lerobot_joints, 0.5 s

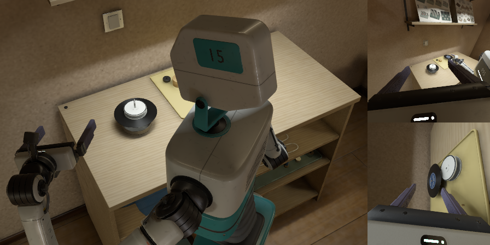R joints -24 8 40 123 -25 -48 -44, 304 -662 918, 43 -85 -29, -14 26 -96, 85. L joints 52 55 7 116 -62 85 2, 389 196 1315, 35 -89 -30, -89 -42 18, 128. Torso joints 385. Base. Camera -222 757 2114, 31 -63 -71, -90 -44 -1
{"right_j1.pos": -24.0, "right_j2.pos": 7.6, "right_j3.pos": 39.8, "right_j4.pos": 122.9, "right_j5.pos": -24.6, "right_j6.pos": -48.1, "right_j7.pos": -44.4, "right_grip.pos": 66, "left_j1.pos": 52.4, "left_j2.pos": 55.4, "left_j3.pos": 6.7, "left_j4.pos": 115.5, "left_j5.pos": -61.5, "left_j6.pos": 85.1, "left_j7.pos": 2.1, "left_grip.pos": 100, "t1.pos": 385.2, "forward.pos": 0.0, "left.pos": 0.0, "turn_left.pos": 0.0}

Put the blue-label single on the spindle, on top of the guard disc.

{"right_j1.pos": -21.4, "right_j2.pos": 6.9, "right_j3.pos": 39.7, "right_j4.pos": 120.5, "right_j5.pos": -27.1, "right_j6.pos": -48.2, "right_j7.pos": -43.4, "right_grip.pos": 66, "left_j1.pos": 52.4, "left_j2.pos": 55.4, "left_j3.pos": 6.8, "left_j4.pos": 115.5, "left_j5.pos": -61.5, "left_j6.pos": 85.1, "left_j7.pos": 2.1, "left_grip.pos": 100, "t1.pos": 385.3, "forward.pos": -0.1, "left.pos": 0.0, "turn_left.pos": 0.0}
